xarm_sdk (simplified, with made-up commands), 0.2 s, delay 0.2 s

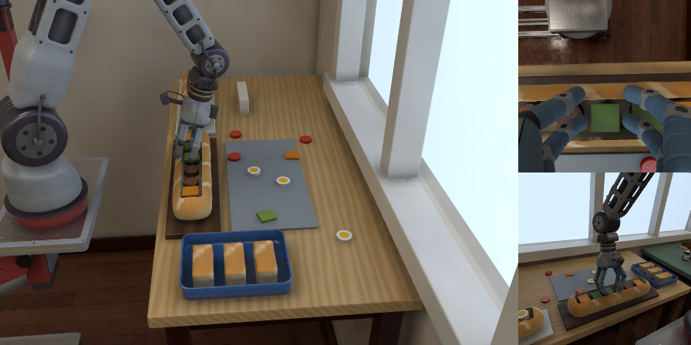R 574 177 90, -29 0 -96, 0 100 0, 41, tips 18 -28 146, 18 28 147, -18 28 147, -18 -28 147. Base. Camera 651 -1032 779, 8 84 -54, 100 -9 0
arm.set_servo_cartesian([574.0, 177.3, 90.5, -179.8, -17.0, 179.9])
arm.set_gripper_position(273)
arm.move_thumb(18.4, -28.4, 146.5)
arm.move_index(18.4, 28.1, 146.8)
arm.move_middle(-18.4, 28.5, 146.6)
arm.move_ring(-18.4, -28.2, 146.7)
base.move(0.0, 0.0, 0.0)

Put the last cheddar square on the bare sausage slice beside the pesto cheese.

arm.set_servo_cartesian([618.0, 189.5, 108.6, -180.2, -16.6, 178.8])
arm.set_gripper_position(277)
arm.move_thumb(18.4, -28.2, 146.7)
arm.move_index(18.4, 28.4, 146.7)
arm.move_middle(-18.4, 28.1, 146.6)
arm.move_ring(-18.4, -27.8, 146.6)
